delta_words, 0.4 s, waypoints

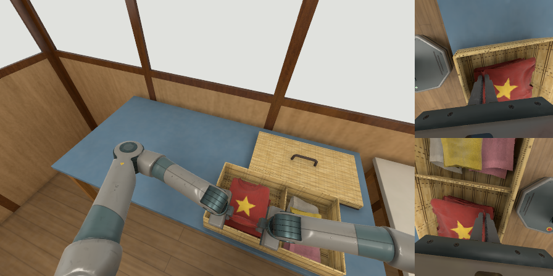R 218 801 262, -4 95 30, -36 27 -89, 7. L 88 801 312, 24 95 19, 33 -26 91, 7. Base. Camera 1658, 1 72 69, 100 -1 0

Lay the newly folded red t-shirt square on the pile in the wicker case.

R left 4 down 4 near 10 tipnear 6 tipleft 3 close 1 L left 3 down 5 near 10 tipnear 6 tipleft 3 close 1 B500500500
